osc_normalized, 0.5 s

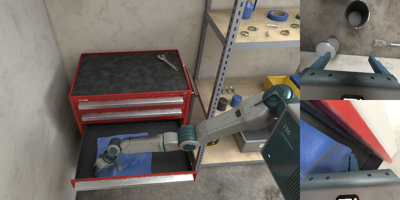R 842 -287 686, 50 23 -84, 61 59 52, 3. L 724 240 871, 0 0 -100, 0 100 0, 110. Camera 615 338 1779, -6 -74 -68, -100 8 0

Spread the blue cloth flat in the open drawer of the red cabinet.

[-0.003, -0.002, 0.032, -0.003, -0.011, 0.000, 0.43, 0.000, -0.001, 0.000, 0.000, 0.000, 0.000, -1.00]
